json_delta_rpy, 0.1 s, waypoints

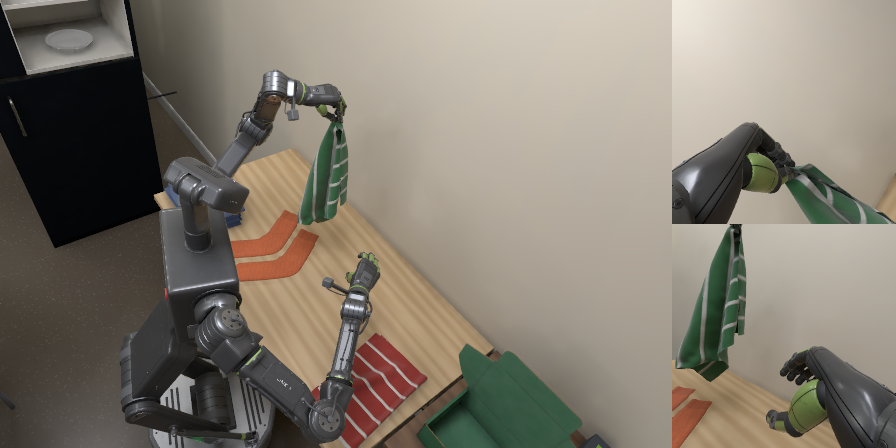R 481 -12 1099, 12 72 -69, 70 43 57, 52, tips 15 13 124, 21 80 125, 4 81 125, -13 81 122, -27 82 110. L 463 266 1459, 54 9 -83, -84 11 -53, 0, tips 15 -39 125, 22 -49 125, 4 -48 125, -13 -47 122, -28 -49 109. Base. Camera -4 -795 2217, 31 62 -72, 94 -31 14

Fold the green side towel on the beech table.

{"right": {"position": {"x": -1.7, "y": -1.7, "z": 2.3}, "rotation": {"roll": 0.5, "pitch": -4.3, "yaw": 0.0}, "thumb": {"thumb_x": 0.1, "thumb_y": 0.3, "thumb_z": -0.1}, "index": {"index_x": 0.0, "index_y": 0.2, "index_z": 0.0}, "ring": {"ring_x": 0.0, "ring_y": 0.2, "ring_z": 0.0}, "little": {"little_x": 0.1, "little_y": 0.2, "little_z": 0.0}}, "left": {"position": {"x": -1.7, "y": -4.6, "z": 3.0}, "rotation": {"roll": 0.0, "pitch": -0.3, "yaw": -1.1}, "grip": 0.01, "thumb": {"thumb_x": 5.9, "thumb_y": -40.1, "thumb_z": -23.2}, "index": {"index_x": -4.0, "index_y": 22.2, "index_z": -11.4}, "middle": {"middle_x": 1.1, "middle_y": 11.4, "middle_z": -6.6}, "ring": {"ring_x": 0.0, "ring_y": -0.7, "ring_z": 0.0}, "little": {"little_x": 0.1, "little_y": -0.7, "little_z": -0.2}}}
